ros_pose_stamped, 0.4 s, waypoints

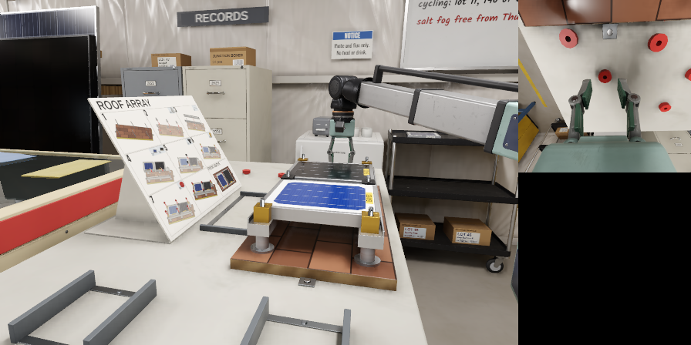R 558 605 940, -1 0 -100, -16 99 0, 44. Base. Camera -542 378 1157, 89 41 -22, 42 -91 0
pose: {position: {x: 0.5582, y: 0.6048, z: 0.9404}, orientation: {x: 0.082, y: -0.997, z: 0.000, w: 0.003}}
gripper: {position: 0.0435}
base: {forward: 0.0000, left: 0.0000, turn_left: 0.000}

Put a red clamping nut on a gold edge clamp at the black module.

pose: {position: {x: 0.5620, y: 0.6059, z: 0.8970}, orientation: {x: 0.082, y: -0.997, z: 0.000, w: 0.001}}
